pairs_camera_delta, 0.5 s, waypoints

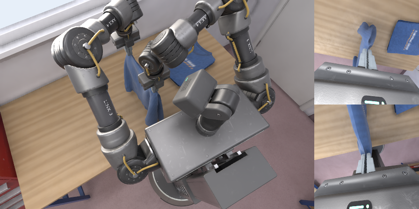R -9 -65 744, 1 41 91, 86 -47 20, 4. L -130 -243 829, 1 42 91, 85 -48 21, 3. Base. Camera 1021, -2 -41 -91

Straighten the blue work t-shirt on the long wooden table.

R: position x=-1 y=-21 z=-46 grip=-4 | L: position x=-1 y=-21 z=-46 grip=+3 | base forward=+0 left=+0 turn_left=+0.0
